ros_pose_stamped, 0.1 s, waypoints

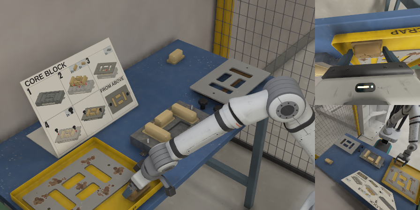R 610 325 33, 50 -3 -86, 5 100 0, 91. Base. Camera -79 1100 1124, 49 -64 -59, -79 -61 -1
pose: {position: {x: 0.6098, y: 0.3247, z: 0.0332}, orientation: {x: 0.025, y: 0.965, z: -0.006, w: 0.261}}
gripper: {position: 0.0911}
base: {forward: 0.0000, left: 0.0000, turn_left: 0.000}

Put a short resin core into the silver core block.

pose: {position: {x: 0.6100, y: 0.3248, z: 0.0517}, orientation: {x: 0.023, y: 0.965, z: -0.007, w: 0.261}}
base: {forward: 0.0005, left: 0.0000, turn_left: 0.000}
